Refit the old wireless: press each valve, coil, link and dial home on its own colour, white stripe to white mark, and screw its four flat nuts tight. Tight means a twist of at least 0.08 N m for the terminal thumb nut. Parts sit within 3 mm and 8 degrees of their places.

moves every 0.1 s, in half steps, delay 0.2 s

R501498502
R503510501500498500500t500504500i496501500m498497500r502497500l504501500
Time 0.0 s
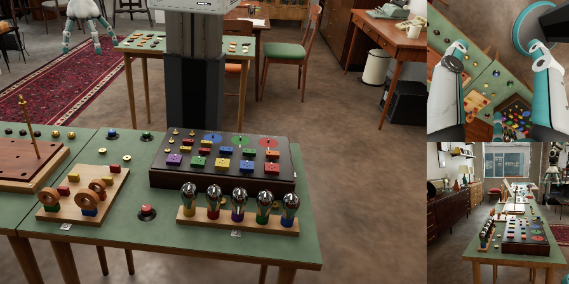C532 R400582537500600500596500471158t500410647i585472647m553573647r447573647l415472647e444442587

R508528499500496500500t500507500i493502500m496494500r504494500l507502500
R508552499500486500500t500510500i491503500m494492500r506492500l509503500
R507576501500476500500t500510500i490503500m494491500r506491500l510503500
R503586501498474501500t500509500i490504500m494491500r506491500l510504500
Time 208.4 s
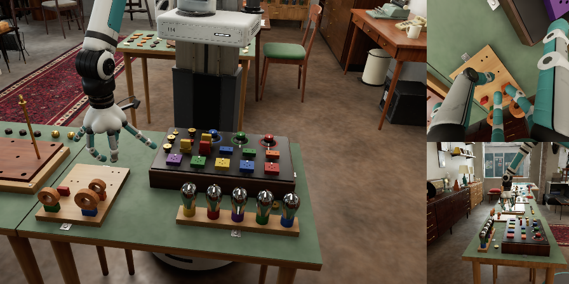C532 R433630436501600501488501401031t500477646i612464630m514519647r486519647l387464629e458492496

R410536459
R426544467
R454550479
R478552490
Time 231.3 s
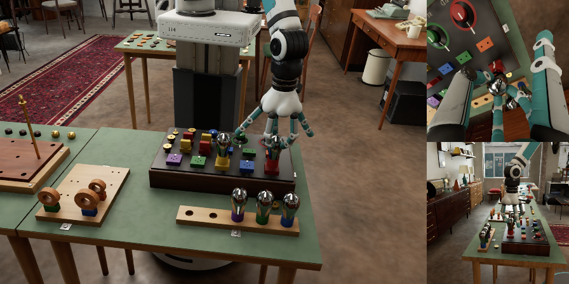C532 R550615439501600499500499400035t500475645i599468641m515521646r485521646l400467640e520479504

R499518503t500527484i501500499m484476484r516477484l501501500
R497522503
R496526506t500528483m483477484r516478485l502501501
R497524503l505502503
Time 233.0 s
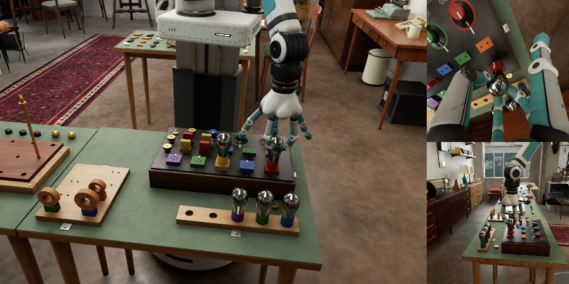C532 R550617439501600499500499400035t500475645i595469643m515521646r485521646l411471645e520480503

R497500503500502500500m500501500r500501500
R497500503500498500500m500501500
R497500503500500500500t500500499r500501500
R499498503t500499500i502499499m500501500r499501500l498499499
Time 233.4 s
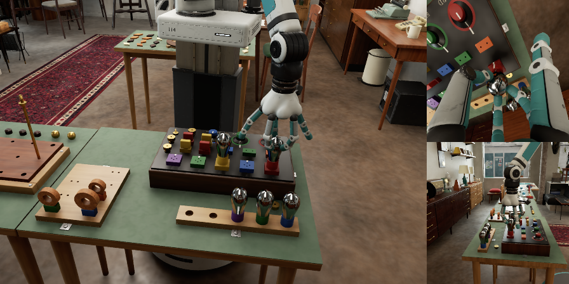C532 R550617439501600499499499400039t500473645i595470643m516522647r484523646l411471645e520479503

R499480503t500497500i504498497m502503500r498502500l496499498
R498460501500496500500r498502500
R499442492500488500500i506498496m502503500l492498496
R502438480500478500500t500499501i510497492l487496492
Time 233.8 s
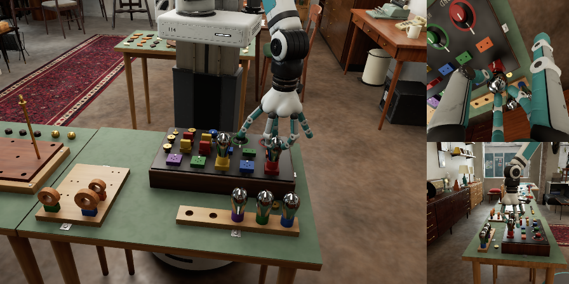C532 R550613439500600499500499400044t500470645i597469642m517524647r483525646l408470644e519477505

R504458470500466500500t500499501i510497493m501501500l487496492
R503482468501456502500t500499501i506498495l488496491
R503494468501454502500l490497492
R503496468498454501500i504499497l493497494
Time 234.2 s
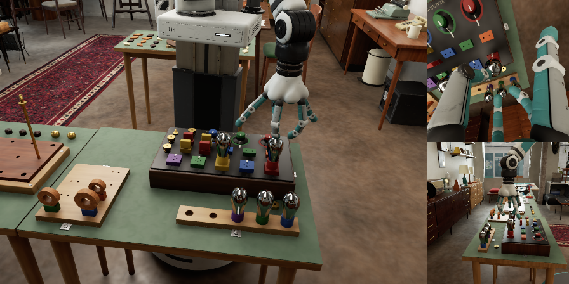C532 R551604432500600499524499403047t500469646i604466637m518526647r482525646l395466636e518476505

R503500472498452501500
R503502472500450500500i504499497l498499498
R503504472500450500500i504499496
R503504472500450500500i504498496
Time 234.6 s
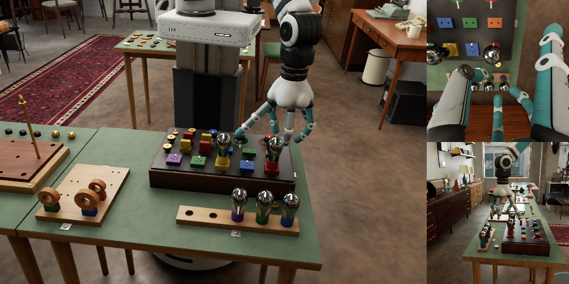C532 R552604425500600499557499418047t500469646i608465634m519526647r482526646l388463630e519481502

R502504475500452500500i505498496l499500499
R502504475498452501500
R502506475498450501500
R504508474500450500500l498499498
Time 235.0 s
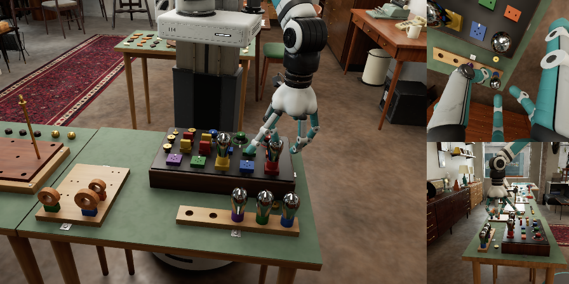C532 R553606419500600499583500444047t500469646i613463629m519526647r482526646l389464631e519486498

R504508474500450500500l497499497
R503510477500450500500
R503510477500450500500l499500498
R503510477498452501500r499500500
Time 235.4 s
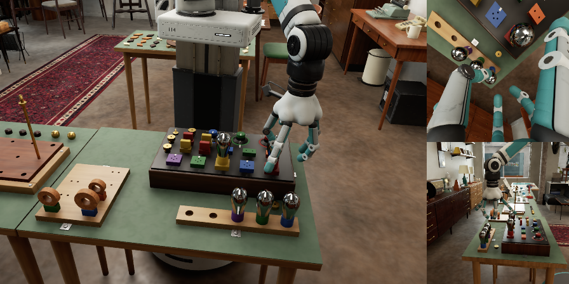C532 R554608413500600500598500479047t500469646i612464630m519526647r482526646l388464630e520492494

R501512478498452501500l498499498
R501516478500450500500
R502518480500450500500
R502522480499448498500l499500498
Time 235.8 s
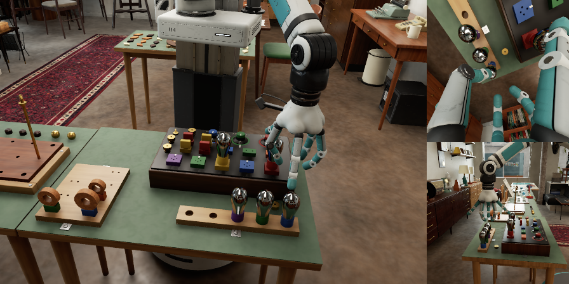C532 R555611407500600500599500516047t500469646i612464630m519526647r481525646l389464631e521500491

R502542475499442498500
R503562472500438500500
R502570484500458500500
R500562496498484501500l498499498
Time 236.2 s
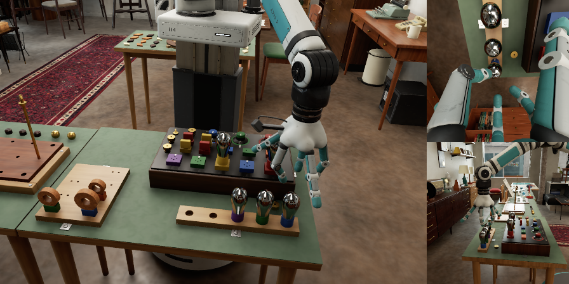C532 R555621402500600501583500556047t500469646i612464630m519526647r481525646l391465632e522513487

R498546501l498499498
R499532503
R497516503499500498500l496499496
hold
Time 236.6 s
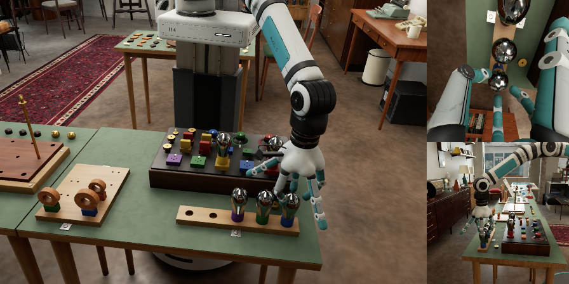C532 R556632401500600500579500562047t500469646i612464630m519526647r481525646l392465633e523522485

hold
Rl498499498
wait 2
R500496504t500503500m498497500r502498500l495499496
Rt500507500m496494500r504495500
R500498504t500510500m494491500r506492500l496499496
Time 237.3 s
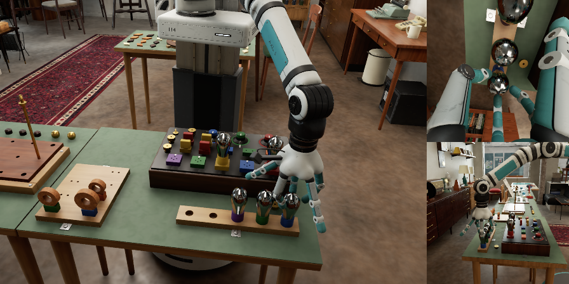C532 R555633401500600500578500562047t500469646i612464630m519526647r481525646l392465633e522522485

R500498504t500503499m498497499r502498499
Rt500513493i499500501m493489494r507491495l502500502
R499496503t500524484i496501503m487482487r513483488l506502505
R499480503t500530481i493502506m484478484r515479485
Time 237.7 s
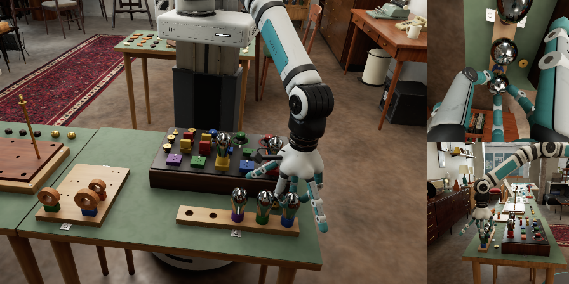C532 R556633401500600500578500562039t500473647i612464630m516522648r484522647l388464630e522522485

R499460503t500528482i493502506l506502505
R498436505500506500500t500528483i494502505m484477484r516478486l506502505
R493422510500514500500i494502505l506502505
R490428513500526500500l506502504
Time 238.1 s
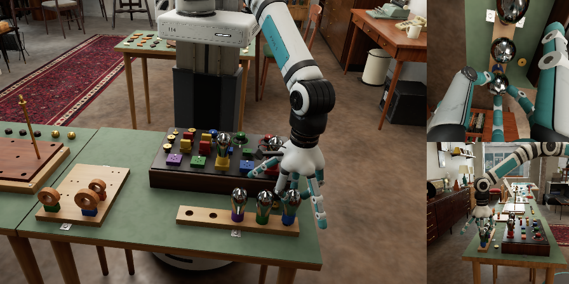C532 R556628401500600500579500562035t500475645i606465636m515522646r485521646l394466635e522516486

R486446519500538500500t500523487i496502503m487481488r513482489l506502504
R485456522500542500500t500521489m488482489r512484490l506502504
R485458522500542500500t500524486m486480487r513482488l506502504
R483464525500544500500t500527484m485478485r515480486
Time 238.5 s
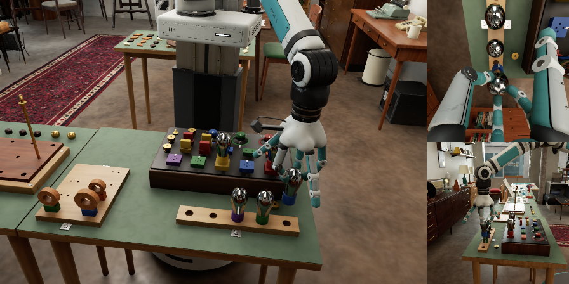C532 R554614404500600500590500543036t500475645i600468640m515521646r485521646l401468640e520503489

R481470530500546500500t500528482m484477484r516479485l502501501
R479474531502546499500
R479476531502546499500i502499498r515479485
R476480535500548500500l501500500
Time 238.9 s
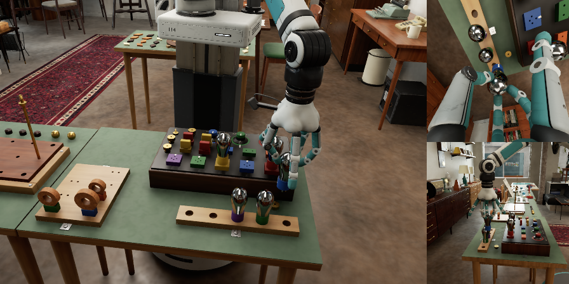C532 R550607409500600499599500510035t500475645i597469642m515521646r485521646l406470643e518493493

R475484537501548502500
R477486536501546502500l503500501
R476486535500546500500t500528483l503501501
R474488535500546500500
